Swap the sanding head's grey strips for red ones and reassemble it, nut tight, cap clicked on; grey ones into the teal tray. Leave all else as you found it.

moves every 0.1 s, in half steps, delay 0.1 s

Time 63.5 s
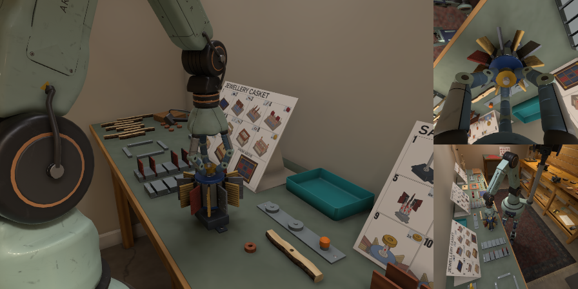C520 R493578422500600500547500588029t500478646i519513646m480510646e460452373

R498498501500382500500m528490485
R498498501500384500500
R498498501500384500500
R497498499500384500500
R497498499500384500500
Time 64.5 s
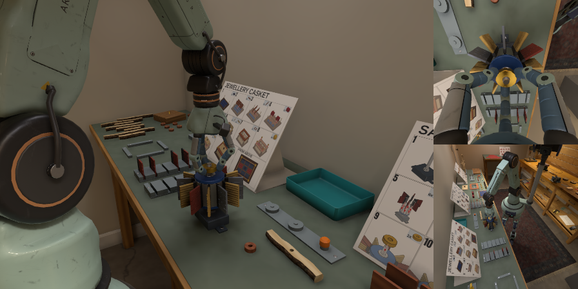C520 R493578423500600500401500486029t500478646i520513646m480510646e460452373

R498498496500410500500t500505498i493495497m508497497
R499500498500434500500t500499500i501501500m499500500
R499500498500464500500t500497500i503502500m498502500
Rt500495500i504502500m496503500
Rt500493500i506502500m494505500
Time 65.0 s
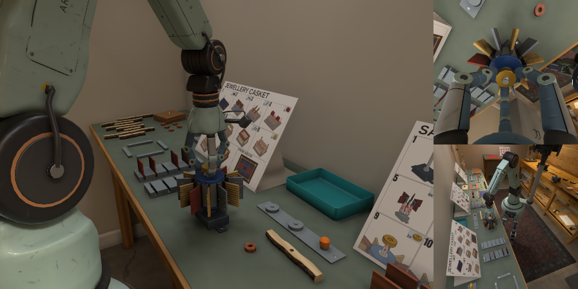C520 R493578422500600500428500430035t500474646i521514646m477511646e460452373

Rm495505500
Rt500497500m497503500
hold
R500500500500504500500i501500500
R500500500500524500500
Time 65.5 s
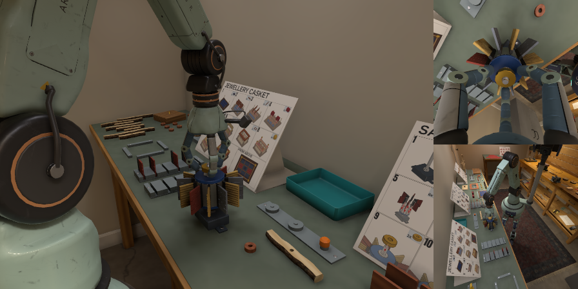C520 R493578422500600500428500430047t500468646i527516646m472516646e460452373

R500500500500550500500
R500500500500580500500
R500500500500604500500
R500500500500614500500
R500500500500616500500
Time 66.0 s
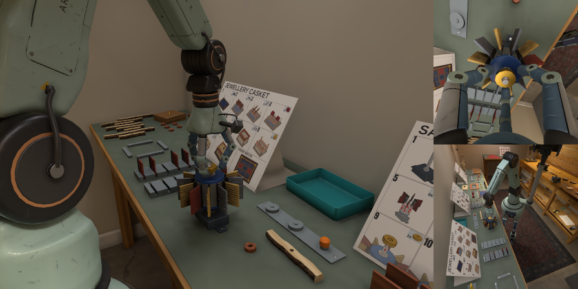C520 R493578422500600500400500492047t500468646i527516647m472516646e460452373

R500500500500616500500
R500500500500616500500
R500500500500616500500
R500500500500616500500
R500500500500614500500
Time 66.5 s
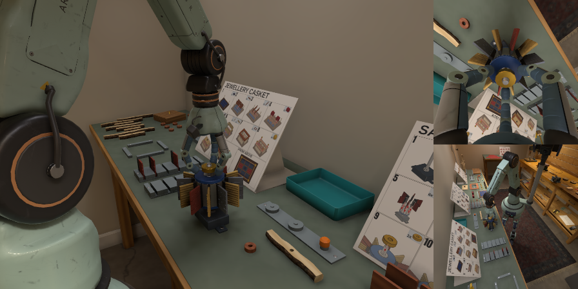C520 R493578422500600500447500585047t500468646i527516647m472516646e460452373

R500500500501616502500
R500500500501616502500
R500500500500616500500
R500500500500614500500
R500500500500616500500
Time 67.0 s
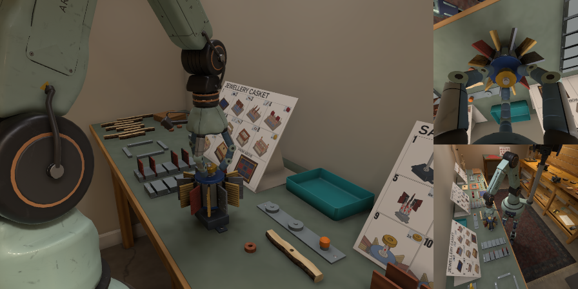C520 R493578422500600500551500586047t500468646i527516647m472516646e460452373

R500500500500618500500
R500500500500614500500
R500500500500614500500
R500500500500616500500
R500500500500616500500
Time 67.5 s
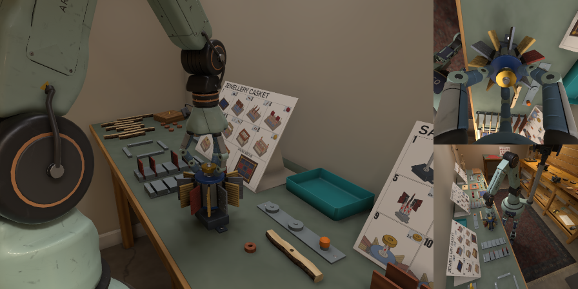C520 R493578422500600499600500493047t500468646i527516647m472516646e460452373

R500500500500616500500
R500500500500616500500
R500500500502612499500t500504500i496497500m504498500
R500500500502592499500
R500498500500564500500t500504500i496497500m504498500
